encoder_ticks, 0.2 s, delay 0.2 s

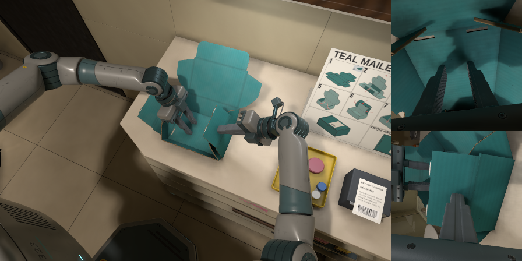R joints 47 26 -49 75 98 -79 15, 623 -49 94, -19 76 -62, 16 -60 -79, 0. L joints 58 34 -80 96 69 -63 164, 598 76 18, 9 -36 -93, 97 24 0, 36. Torso joints 832. Base. Camera 282 -290 934, 31 33 -89, 61 -79 -9
2585,2345,1496,2901,3164,1147,2224,0,2711,2430,1134,3145,2832,1327,3917,36,832,0,0,2048

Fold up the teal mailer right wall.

2607,2371,1497,2881,3200,1122,2200,0,2701,2423,1128,3128,2825,1338,3910,36,830,0,0,2048
